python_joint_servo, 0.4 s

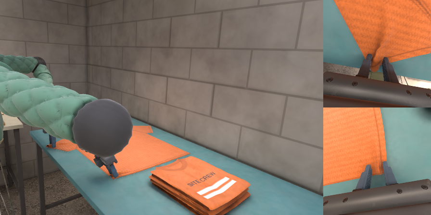R joints 78 73 -114 138 -146 64 -99, 533 -327 817, 42 -1 -91, -1 -100 1, 28. L joints 91 46 -127 141 60 -67 101, 422 154 814, 0 -1 -100, 0 -100 1, 27. Torso joints 700. Base. Camera 47 -1157 1343, 66 72 -22, 75 -66 6
right.servo_j([1.368, 1.275, -1.982, 2.400, -2.549, 1.122, -1.722])
right.gripper.move(0.028)
left.servo_j([1.581, 0.800, -2.210, 2.456, 1.055, -1.175, 1.756])
left.gripper.move(0.027)
torso.move(0.700)
base.move(0.000, 0.000, 0.000)

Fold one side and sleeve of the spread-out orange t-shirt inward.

right.servo_j([1.361, 1.267, -1.981, 2.399, -2.555, 1.116, -1.717])
right.gripper.move(0.019)
left.servo_j([1.579, 0.801, -2.211, 2.455, 1.053, -1.174, 1.755])
left.gripper.move(0.020)
